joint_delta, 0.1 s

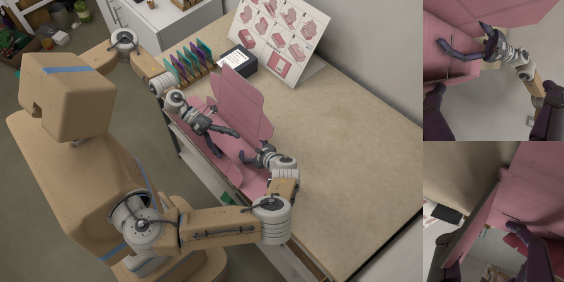R joints 89 36 -125 79 -1 36 -42, 473 -111 874, 7 84 -53, -94 -13 -32, 45, tips 0 -31 146, 0 30 146. L joints 87 18 -105 108 -6 -17 -87, 382 -127 981, 23 -89 -39, 20 -35 92, 126, tips 0 93 134, 0 -91 135. Torso joints 472. Base. Camera 60 -624 1968, 25 48 -84, 79 -60 -11

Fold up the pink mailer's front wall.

R488498495505504478489509t500507498i500516503 L580550528568400506621500t500501499i500497499 B500500500
